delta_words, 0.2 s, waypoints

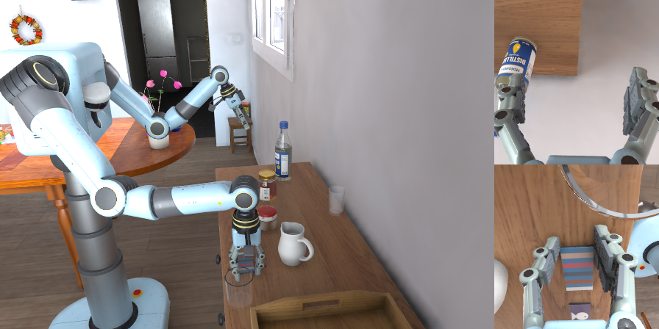R -18 621 737, -1 100 0, -99 -1 -11, 40. L -16 441 1427, 42 90 5, -11 0 99, 104. Camera 630, -1 40 92, 100 3 0

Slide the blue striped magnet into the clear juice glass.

R left 1 up 4 tipaway 0 close 10 L right 0
